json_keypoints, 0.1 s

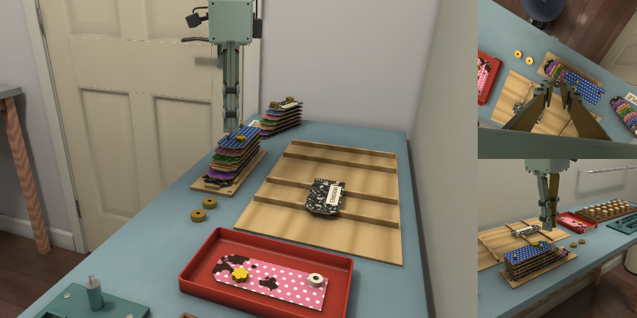R 528 485 1058, 1 -2 -100, -37 93 -2, 19. Camera 808 -215 1302, -32 86 -41, 94 35 1
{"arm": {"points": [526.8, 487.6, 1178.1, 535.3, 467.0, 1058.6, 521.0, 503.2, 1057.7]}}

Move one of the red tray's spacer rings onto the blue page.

{"arm": {"points": [508.9, 522.0, 1172.9, 513.6, 504.8, 1052.9, 504.4, 539.4, 1052.9]}}
